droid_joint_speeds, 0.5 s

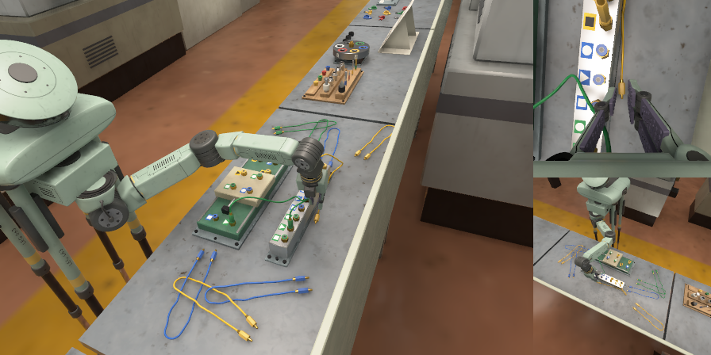R joints -57 104 84 65 97 105 -104, 795 315 91, -2 30 -95, 99 13 2, 18. Torso joints 591. Base. Camera 1082 -490 893, -38 68 -63, 90 42 -9

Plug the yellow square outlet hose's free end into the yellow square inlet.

[0.03, -0.06, 0.02, -0.06, -0.02, -0.02, -0.01, 0.85, 0.000, 0.000, 0.000, 0.000]
